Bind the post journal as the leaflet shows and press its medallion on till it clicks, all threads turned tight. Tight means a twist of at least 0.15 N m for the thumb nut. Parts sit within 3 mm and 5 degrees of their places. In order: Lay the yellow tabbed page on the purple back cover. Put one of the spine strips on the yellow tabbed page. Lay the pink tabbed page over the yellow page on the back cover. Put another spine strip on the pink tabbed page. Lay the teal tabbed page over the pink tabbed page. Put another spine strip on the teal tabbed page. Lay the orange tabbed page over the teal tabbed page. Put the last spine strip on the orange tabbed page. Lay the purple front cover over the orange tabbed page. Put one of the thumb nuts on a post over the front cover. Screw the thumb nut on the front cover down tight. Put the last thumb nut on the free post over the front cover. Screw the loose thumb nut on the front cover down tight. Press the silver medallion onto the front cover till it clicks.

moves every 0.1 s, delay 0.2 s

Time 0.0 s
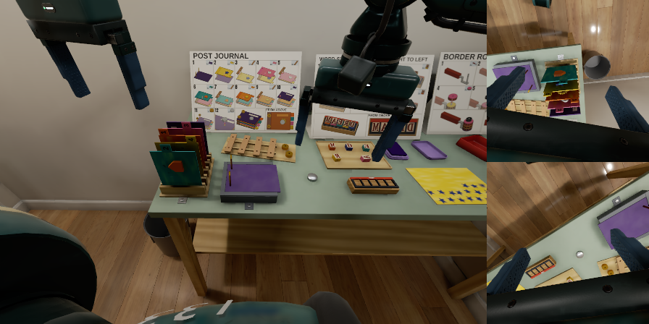C541 R540552317500600499406500534110e599506271 L451534326500600499406500534110e394493279 E521541

hold
R500498500 L500498500
R500491500e500491500 L500491500e500491500
R500482500e500482500 L500482500e500482500
R500475500e500476500 L500475500e500476500
R500473500e499475500 L500473500e501475499
R500474500e499476500 L500474500e501476500
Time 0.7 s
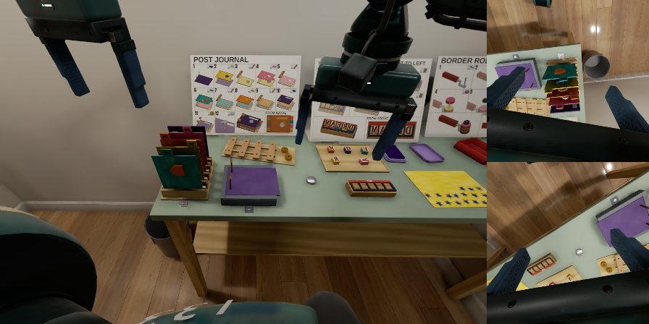C541 R540551318500600499406500535110e599507271 L451533326500600499406500534110e394494279 E521541

R500476500e500477500 L500476500e500477500
R500478500e500478500 L500478500e500478500
R500480500e500479500 L500480500e500479500
R500485500e501481500 L500485500e499481501
Re501489501 L500493500e498489501
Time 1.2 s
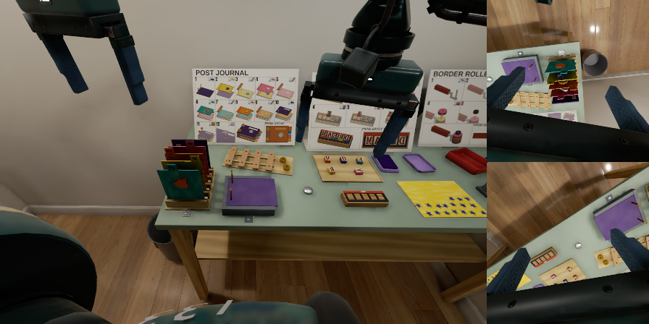C541 R540550318500600499406500534110e599506271 L451533326500600499406500534110e394492279 E521541

hold
hold
hold
hold
R500499500 E498500
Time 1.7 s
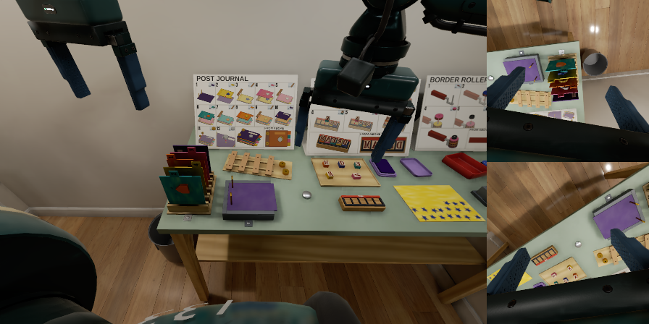C541 R540552318500600499406500535110e599507271 L451535326500600499406500534110e394493279 E521541

E482500
E453501
E418502
E390502
E377502
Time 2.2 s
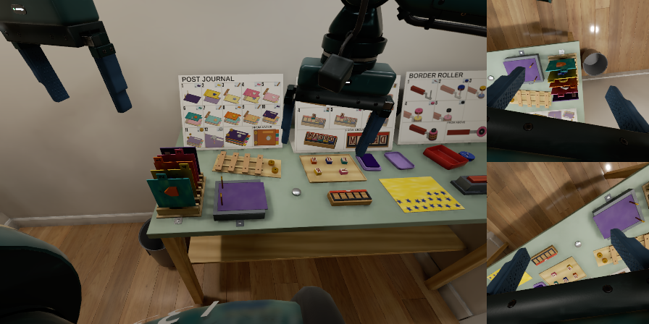C541 R527552322500600499402500520110e592506285 L437534317500600499402500520110e387493262 E512541

E382502
E405502
E440501
hold
hold
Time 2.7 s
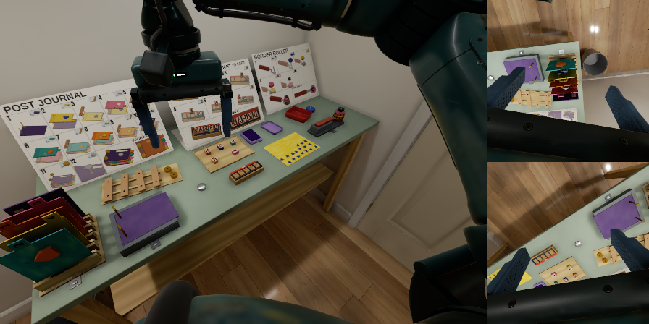C542 R474552321500600499406500466110e549506324 L400534269501600500406500465110e387493197 E480542

hold
hold
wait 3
B501501506
B503503517
B505505529
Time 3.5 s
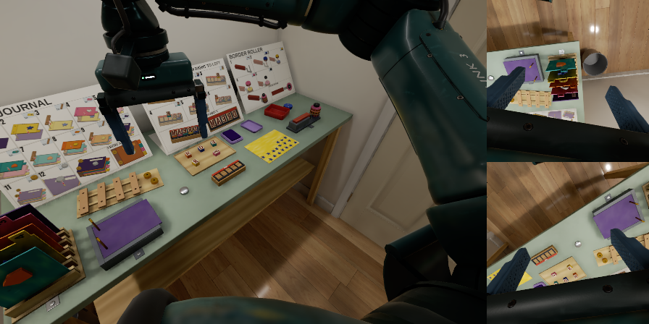C542 R470552320500600499407500462110e545506325 L399534265501600500408500462110e388493192 E478542

B506508541
B508510551
B510512561
B511513568
B511514575
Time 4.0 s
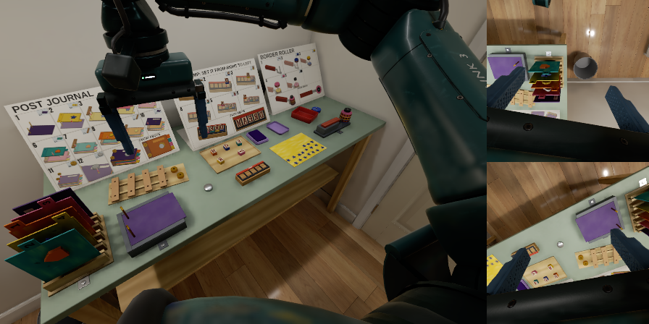C542 R470552320500600499408500462110e545506325 L399534265501600500408500462110e388493192 E478542

B511515579
B512515580
B512515581
B512515580
B512514575
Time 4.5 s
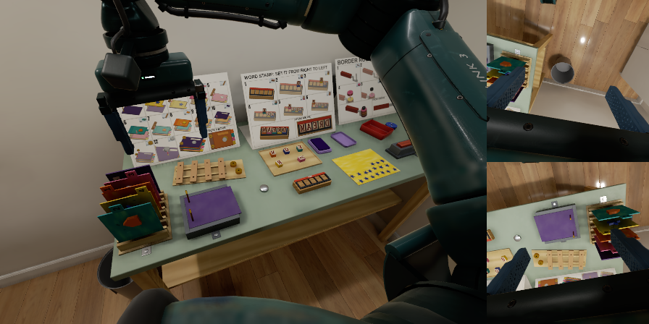C542 R470552320500600499407500462110e545506325 L399534265501600500408501462110e388493192 E478542

B511513570
B510512563
B508510553
B507508544
B505506533
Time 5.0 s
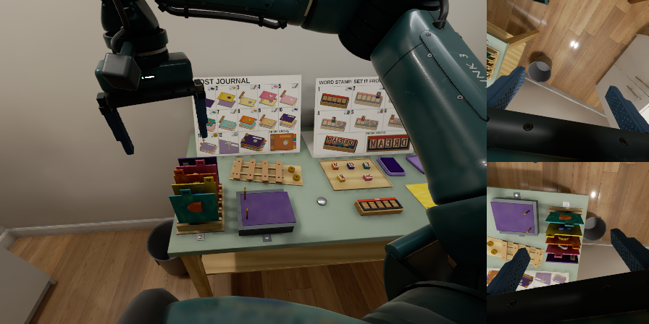C542 R470552320501600499407500462110e547506324 L399534265501600500408501462110e389493194 E478542

B503504521
B501502509
hold
hold
hold
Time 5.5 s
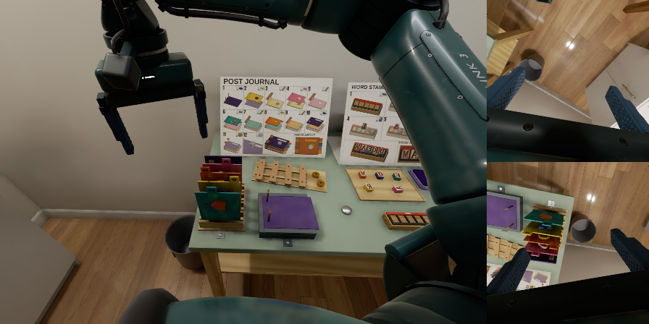C542 R470552320501600499407500462110e545506325 L399534265501600500408501462110e388493192 E478542

hold
hold
R502504503500508500460
R504508505500516500460
R505510506500519500460
R505510506500519500460
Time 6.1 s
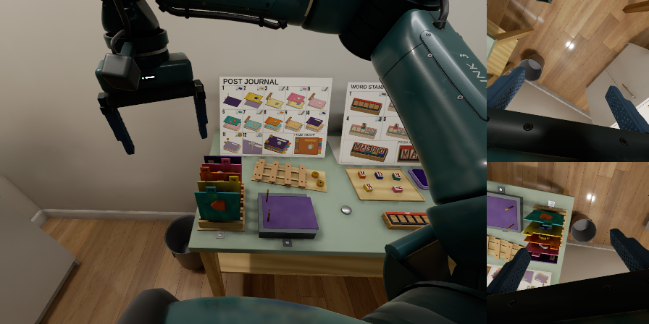C542 R471553321500600499405500469100e546507326 L399534265501600500408500462110e388493192 E478542

R506510507500520500460
R505509507500520500460
R505509507500519500460
R505510506500519500463
R505510506500519500500e507499500
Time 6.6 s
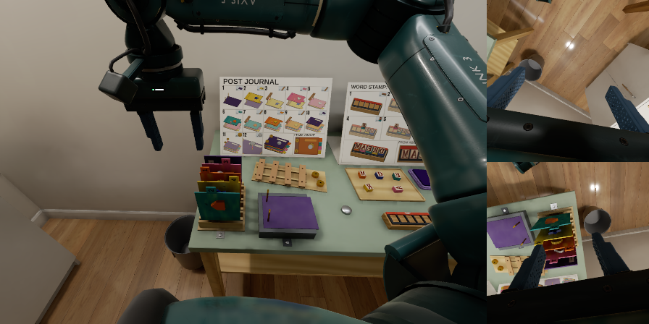C542 R474558324500600499400500504055e549508326 L399534265501600500408500462110e388493192 E478542

R505510506500519500500
R505509506500519500500
R505511507500520500500
R505511507500520500500
R505511507500519500500
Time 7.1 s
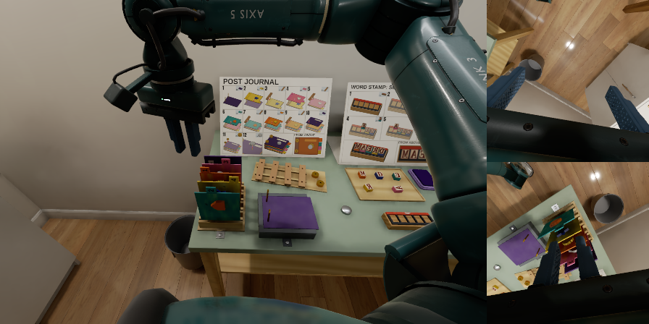C542 R477564328500600499409501542022e552508327 L399534265501600500408500462110e388493192 E478542

R506511506500519500500
R505511506500519500500
R505512506500519500500
R505512507501519500500e505500500
R505512507501519500500e505498499
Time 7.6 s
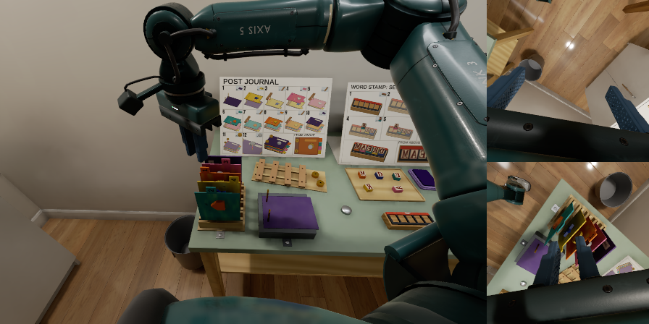C542 R479570331500600499429501570022e554510327 L399534265501600500408500462110e388493192 E478542

R505512507500520501500
R505512506500519501500
R506513506500519500500
R505513506500519500500
R505513507500520500500
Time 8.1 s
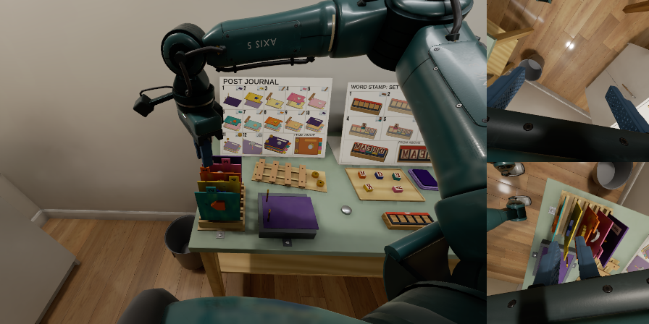C542 R482576334500600500454500589022e556511328 L399534265501600500408500462110e388493192 E478542

R505513507500520500500
R505513506500519500500
R505513506500518500500
R505512506500517500500
R503507504500511500500
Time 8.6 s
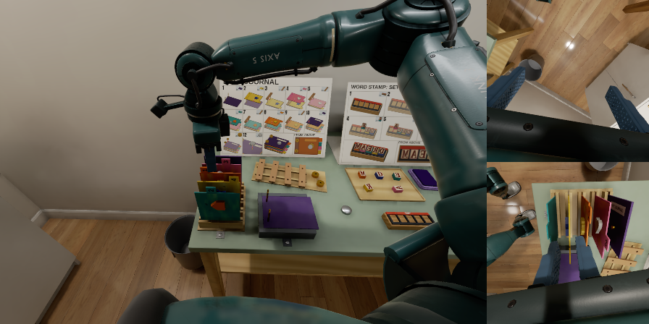C542 R485583338500600500491500600022e558513328 L399534265501600500408500462110e388493192 E478542

R501503502500505500500
hold
hold
R500500500500500500500
hold
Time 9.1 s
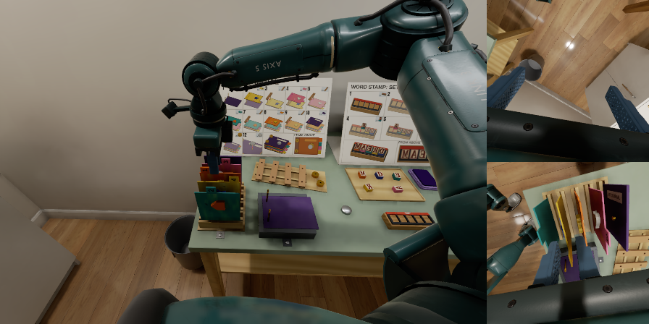C542 R485585339500600500502500600022e558514329 L399534265501600500408500462110e388493192 E478542

R500502499
R501510497
R501519495
R501524497e497506502
R500523499
R500523500
R500521500
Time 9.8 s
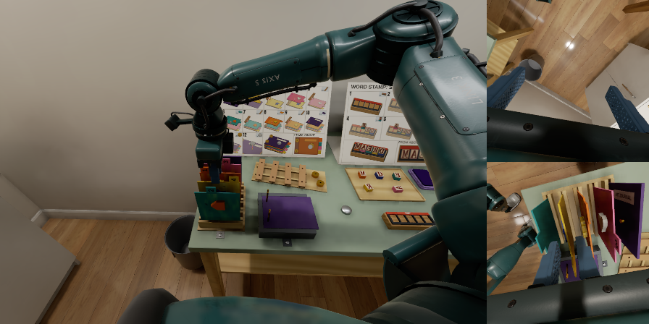C542 R486595337500600500502500600022e557516330 L399534265501600500408500462110e388493192 E478542

R500514500
hold
hold
R500499500500500500478
hold
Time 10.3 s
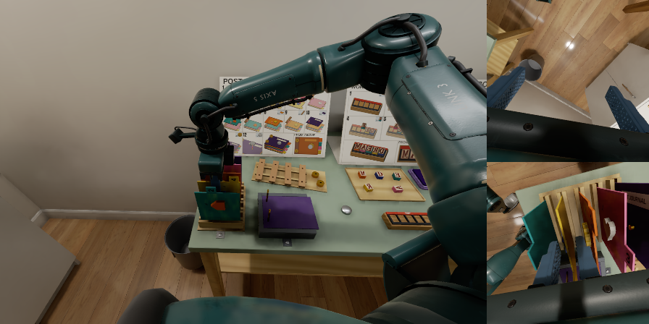C542 R486600337500600500502500600022e556519330 L399534265501600500408500462110e388493192 E478542

hold
hold
hold
hold
hold
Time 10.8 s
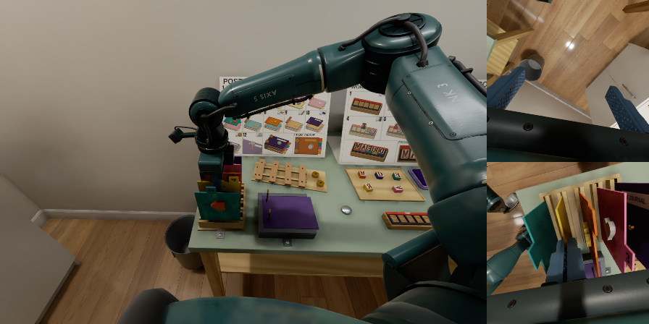C542 R486600337500600500502500600002e556519330 L399534265501600500408500462110e388493192 E478542

hold
R500485500
R500468499
R500454499
R502448499
R513451500
R526458499
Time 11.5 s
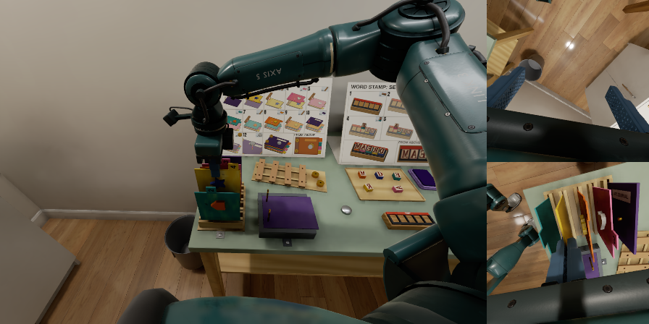C542 R486580337500600500502500600002e559512328 L399534265501600500408500462110e388493192 E478542

R541473499e540489488
R551485499e549496486
R556492499499501500500e554504484
R553493500498502502500e552510482
R543497504495506505500
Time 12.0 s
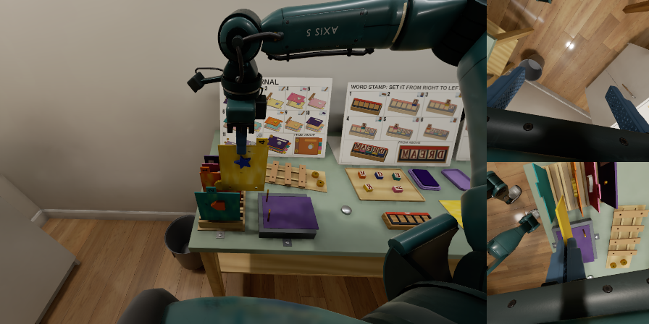C542 R510569337499600499503501600002e581509322 L399534265501600500408501462110e388493192 E478542

R530502507491510508500
R520505510489512510500
R515506510489513511500
R514507508490513510500
R514507508490513510500
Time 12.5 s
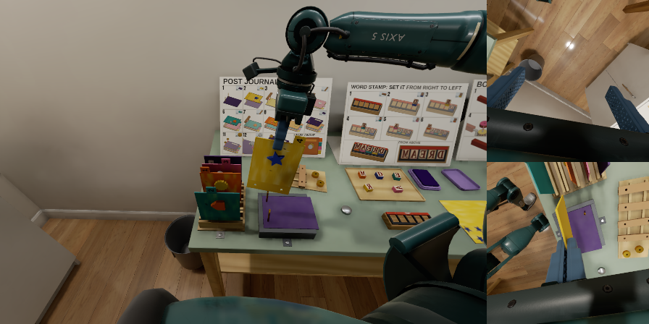C542 R523570341481597485520519596002e599518315 L399534265501600500408501462110e388493192 E478542

R514508507490512511500
R514508507490512511500
R514509505489512511500
R514510505490512511500
R514511503490512511500
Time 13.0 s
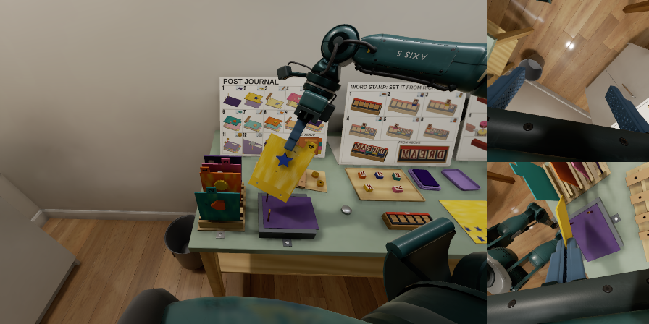C542 R529574344461589475533539586002e608526309 L399534265501600500408500462110e388493192 E478542

R514511503490513511500
R513511502489513511500
R513512501490512511500
R513513500490512510500
R513513499490512511500
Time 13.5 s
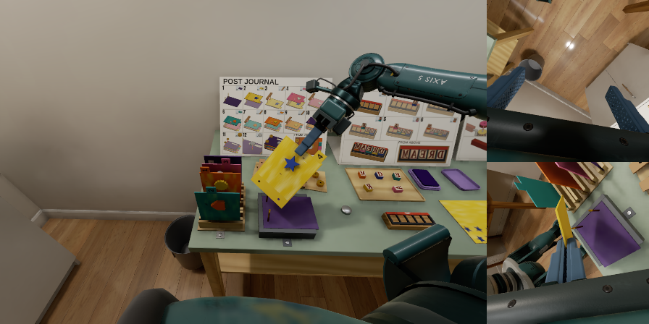C542 R536580345438573471541561568002e616534301 L399534265501600500408500462110e388493192 E478542

R512513498489512511500
R511514497490512511500
R510515496490513511500
R510514495490512511500
R510514495489512511500
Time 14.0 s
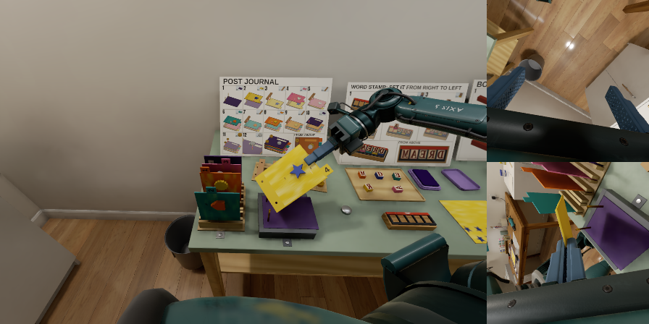C542 R543588344418552476540581543002e621539293 L399534265501600500408500462110e388493192 E478542

R509515495489512511500
R507515493490512511500
R507515492490513511500
R506514491490512511500
R506514491490512511500
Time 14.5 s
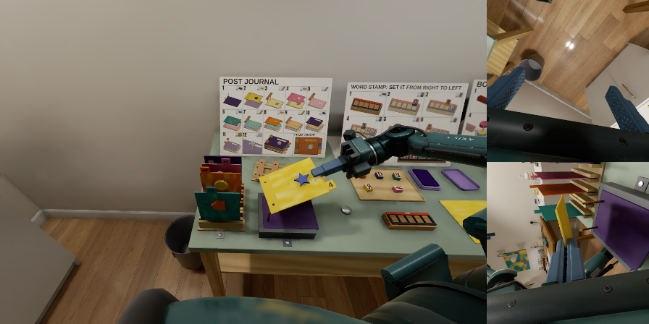C542 R547596341406531488529594518002e624541287 L399534265501600500408500462110e388493192 E478542

R505515491490512510500
R505515491490511510500
R504513494494507507500
R501510498
R499506500
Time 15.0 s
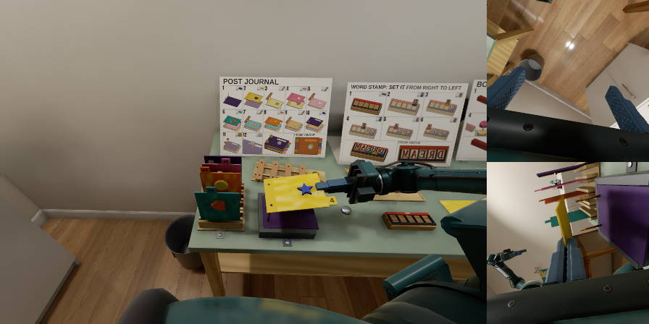C542 R550603337401515502515599500002e625542286 L399534265501600500408500462110e388493192 E478542

hold
hold
hold
R500501500499501500500
R500504501
R500506501
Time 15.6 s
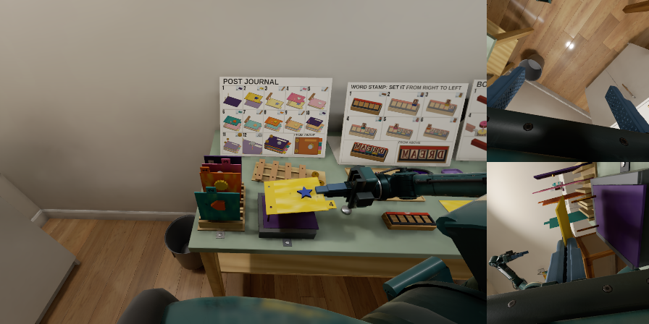C542 R550604337401516502516599499002e625542287 L399534265501600500408500462110e388493192 E478542

R500506501
R499506500499500499500
R499506500
R499506500
R500506500
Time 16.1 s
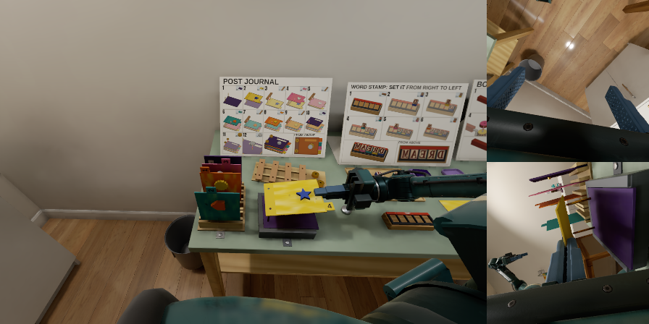C542 R549607337401517502517599498002e624542289 L399534265501600500408500462110e388493192 E478542

R500505500
hold
hold
hold
R499507501500500497500
R498515501500500494500
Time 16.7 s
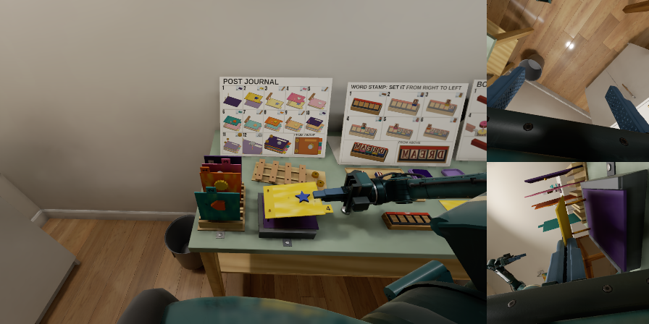C542 R549609337401517502517599498002e623543291 L399534265501600500408500462110e388493192 E478542

R498519500500500493500
R499517500500500494540
R499510500500500496540
R499504500500500498540
hold
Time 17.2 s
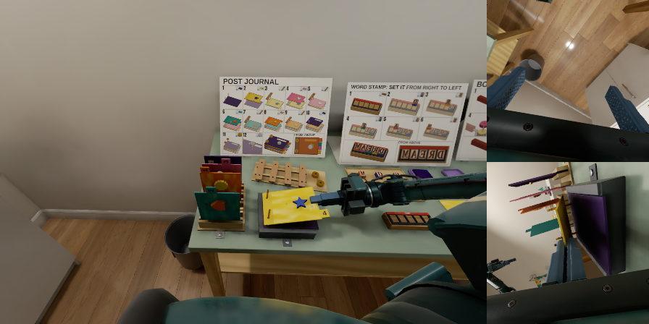C542 R549617337404526502526597499011e621543293 L399534265501600500408500462110e388493192 E478542

hold
hold
hold
hold
hold
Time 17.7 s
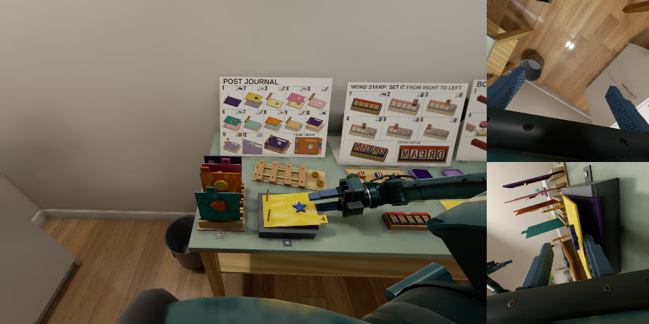C542 R549617337404527502527596499042e621543293 L399534265501600500408500462110e388493192 E478542

hold
R512500500
R523499500500500499496
R526498503500501497500
R520496507499501493500
R510494513498501488500
R501492518498502483500
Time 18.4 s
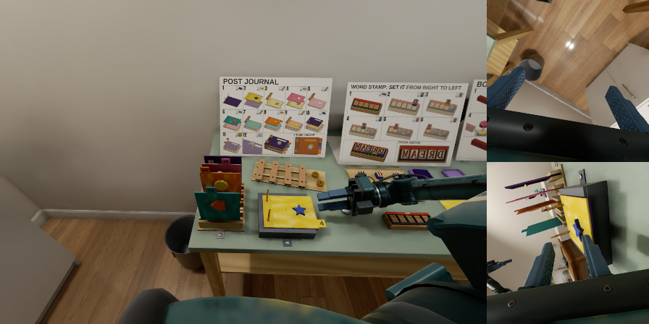C542 R557616338404529503529596498038e624542289 L399534265501600500408500462110e388493192 E478542

R496493521498502481500
R497495522497503481500
R497498522497503481500
R497499521498503481500
R497501521498502481500
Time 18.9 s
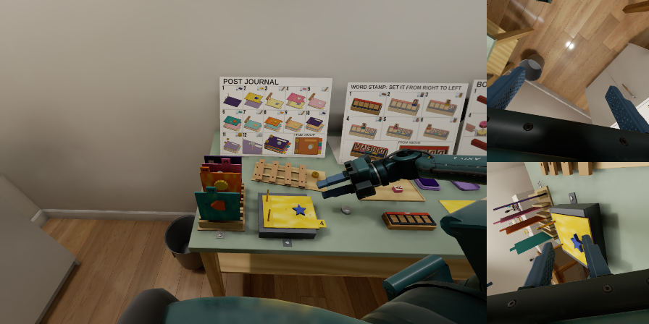C542 R557613349420560504560580492038e625541287 L399534265501600500408500462110e388493192 E478542

R498502522497503481500
R498504522497503481500
R499504521498503481500
R499504520498502481500
R499504521498503481500e482499525
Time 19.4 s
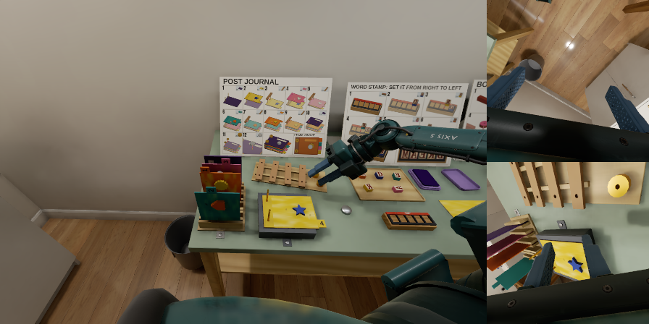C542 R556614359442581504580558487038e620540296 L399534265501600500408500462110e388493192 E478542

R499505521498503481500e478500527
R499504521498503481500
R499503521497503481500
R499504520497503481500
R498503520498502481500
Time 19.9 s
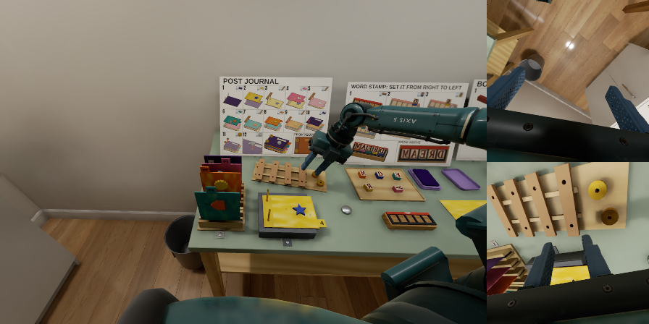C542 R555616371476597502595524481038e608539311 L399534265501600500408500462110e388492192 E478542

R499502518498502483500
R500501512499501489500
R500501505500501495500
hold
R500500500
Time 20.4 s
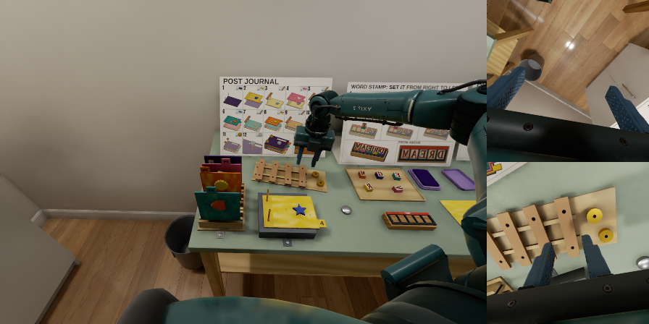C542 R555617378499600500598501478038e596537320 L399534265501600500408500462110e389492192 E478542

hold
hold
R500517498
R500532496
R500536497
R500527499
